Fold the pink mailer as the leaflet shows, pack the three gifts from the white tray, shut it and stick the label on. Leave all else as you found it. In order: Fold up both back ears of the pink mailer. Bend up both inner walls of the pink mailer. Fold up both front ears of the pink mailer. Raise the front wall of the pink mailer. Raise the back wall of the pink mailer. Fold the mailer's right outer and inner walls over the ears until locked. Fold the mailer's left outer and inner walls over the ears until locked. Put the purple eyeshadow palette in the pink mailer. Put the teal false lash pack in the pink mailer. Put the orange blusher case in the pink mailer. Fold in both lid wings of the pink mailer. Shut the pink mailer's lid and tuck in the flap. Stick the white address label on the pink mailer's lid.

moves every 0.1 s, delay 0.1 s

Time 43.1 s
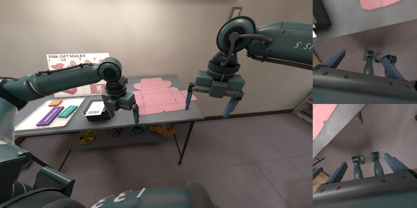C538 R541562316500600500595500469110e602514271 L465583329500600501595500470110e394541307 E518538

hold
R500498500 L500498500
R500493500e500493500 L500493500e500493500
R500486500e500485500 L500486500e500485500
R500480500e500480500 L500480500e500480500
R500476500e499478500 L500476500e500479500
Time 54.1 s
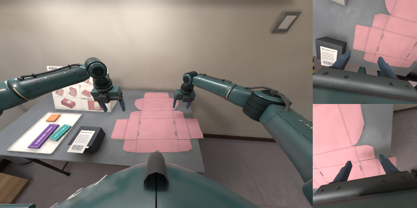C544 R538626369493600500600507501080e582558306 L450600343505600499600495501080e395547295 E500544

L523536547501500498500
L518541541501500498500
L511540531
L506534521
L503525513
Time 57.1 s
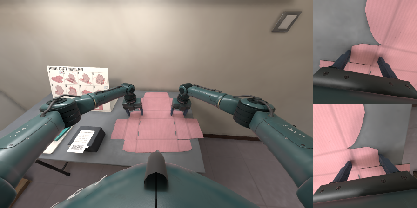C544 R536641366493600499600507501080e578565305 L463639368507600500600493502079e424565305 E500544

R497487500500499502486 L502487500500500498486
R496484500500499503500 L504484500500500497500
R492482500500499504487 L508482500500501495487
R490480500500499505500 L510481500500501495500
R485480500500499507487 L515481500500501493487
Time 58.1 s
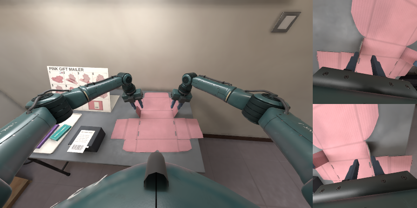C544 R526623367475597500597525502032e582561305 L473622369526597501597474502031e419561305 E500544

R475509499499500510500 L525508500500500490500
R479517500499500510500 L521516500500500490500
R483525500499500509497e492514498 L517523500499500491497
R487525500500500509500 L513524501500500491500
R493521499500500507500 L508521500500500493500
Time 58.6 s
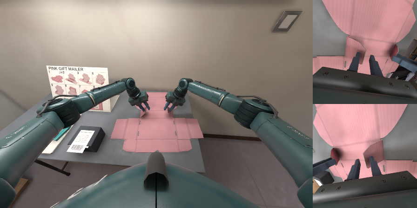C544 R515631366458591499591542502028e578567304 L484629368543590501590457501028e423567304 E500544

R498518499500500505500 L503519499500500495500
R500515501500500503500 L500515500500499497500
R501510501 L498510500
R501502500 L499503500
R502488500 L498487500
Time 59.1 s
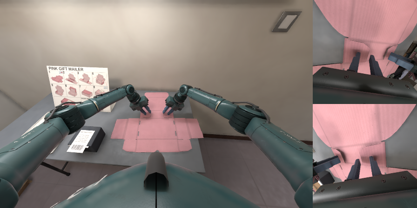C544 R515637366453588499588547502028e576571303 L485636368547588501588453502028e425571303 E500544

R505473498500500499540 L494472499500501501540
R515463489501500496540 L485464490500501504540e472479499
R526464479500500491540 L475464478500500509540
R536476469500500487537 L465476468500500513537
R542489464500500485500e540481484 L458489463500500515500
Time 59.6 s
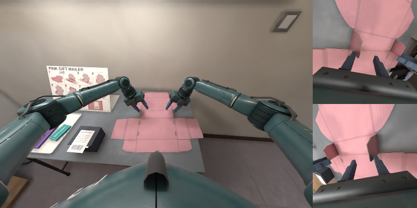C544 R526622358465594500594535502061e593562300 L474620360536593502593464502061e408561300 E500544

R547504466499500484500e534485483 L453504465499500516500
R549515472499500484500 L451515471499500516500
R551523477499500486500 L450523476499501514500
R548526481499500490500 L453525480499501510500
R538527485499499494500 L462527484499500506500
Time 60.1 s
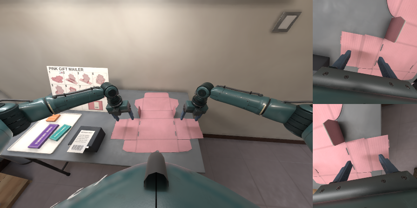C544 R552630344490599500599510501080e608559289 L448628344510599501599490502080e392559290 E500544

R526527490 L474527490
R515523495 L486524494
R507518498 L494518497
R502513500 L498513499
R500510500 L500509500
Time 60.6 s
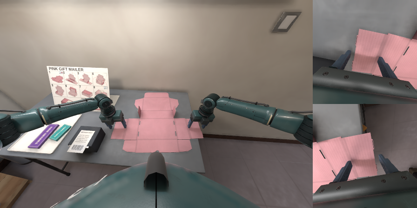C544 R560641341492600499600508502080e611563286 L440639341508600500600492502080e390563286 E500544

L501504501
hold
hold
R495501500 L505501500
R490501500 L509501500
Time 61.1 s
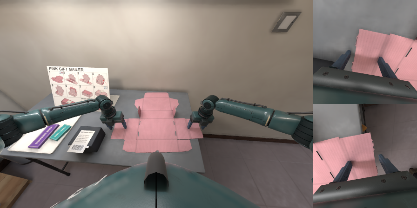C544 R559643341492600499600508502080e610564286 L440640341507600500600493502080e390563286 E500544

R491500500e497498504 L509501500
R495499500 L508500500e502498503
R497497500 L506498500
R498495500500500500495 L504494501500501499494
R498490500 L503490500500501498500
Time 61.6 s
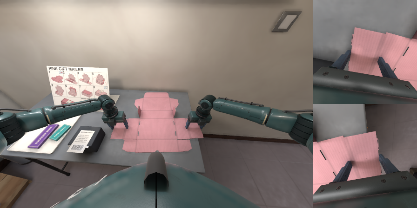C544 R557641341493600499600507502077e609563287 L442639341507600500600493502079e391562287 E500544

R497487500501500502488 L503486500500500497486
R496484500501500503500 L504483500500500497500
R492481499500499504487 L508481500500501496488
R490480500500499505500 L510480501500500495500
R485480500500499507487 L515479501500500493487
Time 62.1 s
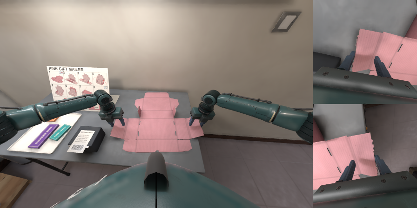C544 R557632341490600500600510501056e612559286 L443630341510599500599490502056e389559286 E500544

R481481499500499509500 L518481501500501491500
R478484499500499510490 L523484500500501490489
R477487500500500510500 L524488500500500490500
R476491500499500509500 L526491500500500490500
R478495500500500506500 L522495500500500493500
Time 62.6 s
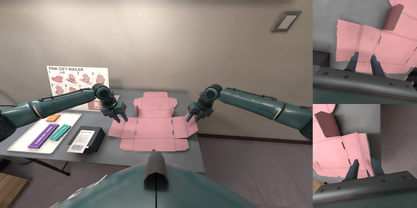C544 R546624340475597499597525502037e612559286 L453622341526597500597474502036e389559287 E500544

R482496498500500503540e495498506 L518495499500500497540e505498505
R488490490500500501540 L512490490500500500540
R494484480500500499540 L506485479501500501540
R496490463500500494534 L503491462500500505500
R496502450500500490500 L504502450500500509500
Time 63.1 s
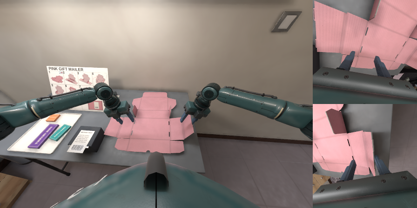C544 R540619331476597499597524502064e613557285 L460617332524597501597476502067e388557286 E500544

R497520452500500489500 L504520453500500512500
R497534463500500489500 L503534464499500511500
R498539478499500493500 L502539478499500507500e509514504
R499536490499500497500e493513503 L501536490500500504500e507512502
R500529497 L500527497
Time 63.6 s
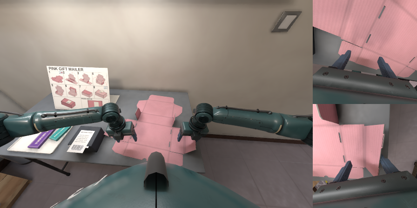C544 R541634315493600500600507501082e612562285 L461633315508600501600492502080e390563286 E500544

R494525498 L500520499
R496517501500499501500 L500514500
R497511500 L500509500
R499506501 L500504501
hold
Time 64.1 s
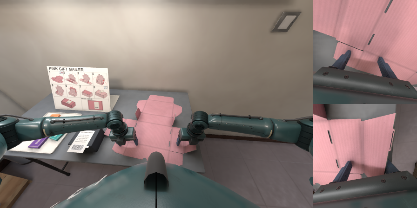C544 R540642314493600500600507501080e610566285 L461640315507600501600493502080e391566286 E500544

hold
R499489501 L499489501
R498476499 L497477501500501499500
R491479491500503501500 L487479500500506499500
R483492480500508500500 L476491497500511499500
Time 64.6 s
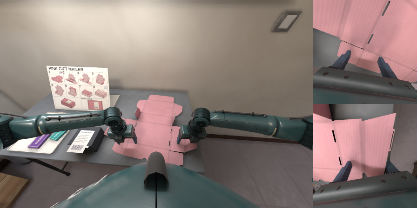C544 R538635312492600500600508500080e611563285 L459633315508600500600492498080e388562284 E500544

R474498472500511500500 L472503497500514499500
R470499467500512500500e485512509 L474511498500513500500
R474505470500510500500e484514508 L483514498499508500500
R481513479499507500500e486515505 L493514499500503500500
R489516488 L498512500500501500500
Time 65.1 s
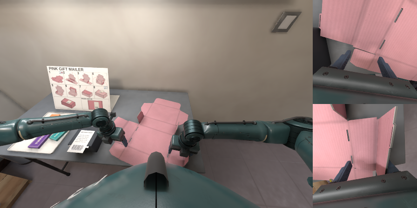C544 R526637297494600501598506481081e604570289 L448638314508600499598492480080e382561278 E500544

R491514495500501502500 L499509500
R494512500 L499505500
R494511501
hold
hold
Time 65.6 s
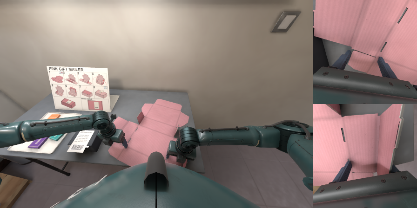C544 R525642295495600501598505479081e602573288 L448640314508600499598492480080e382562278 E500544

R503499502500504501500 L499497501
R510496501499510499487 L499492502
R513495500499512497500 L499486503
R511495500499511496480 L499483504
R508495500499507497500 L499483504e498489502
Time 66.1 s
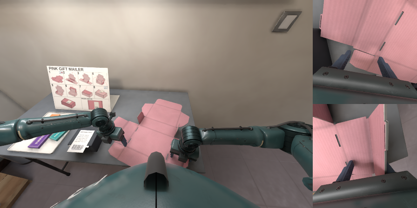C544 R529640295499600500593501464060e604573287 L447635315509600498598491480080e382560277 E500544

R507495499500503499483 L499484505
R507497498 L499486505
R507499497500500500483 L500488504
R506500497 L500491503
R506500497500499500482 L500494502
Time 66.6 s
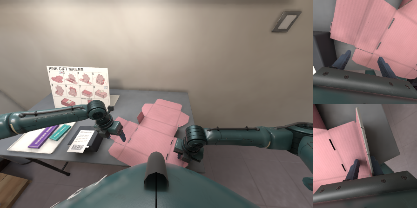C544 R533638294500600500592500461029e608571284 L447627317508600498598491480080e381556278 E500544

R507501497 L500497501
R507501497
hold
R502500499
R501500500
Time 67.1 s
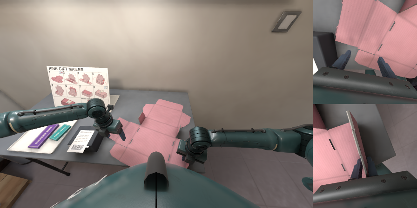C544 R536638293499600500592501462016e610571282 L447627317509600498598491480080e381556278 E500544

R500500500499500499484
hold
hold
hold
hold
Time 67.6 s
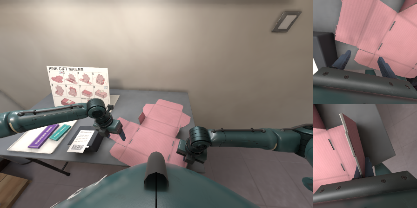C544 R535638293500600500592500462004e610571283 L447627317509600498598491480080e381556278 E500544

hold
hold
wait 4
R501501499
hold
hold
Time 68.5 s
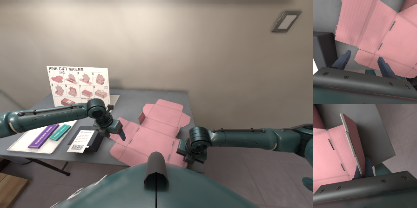C544 R536638293500600500592500462004e610571283 L447627317509600498598491480080e381556278 E500544

R500500500
R500500501500500500500 L500500501
R502500505500499500500 L498501506500498501500
R504500510500498500500 L497501512500497501500
R507500517500496500500e502491503 L496501517500496500500
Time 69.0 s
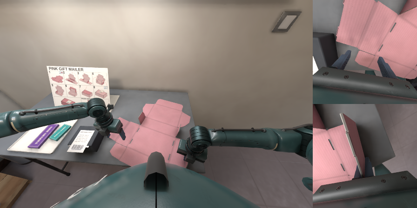C544 R536638295499600500593500464004e610570283 L446627320508600498598492482080e382556279 E500544

R509500524500494500500 L494502520500495500500
R511500530500492499500 L493503523500494500500
R512500534500491499500 L493503524500494500500
R512500536500491500500 L494502523501494500500
R512500537500490500500 L495502521501494500500
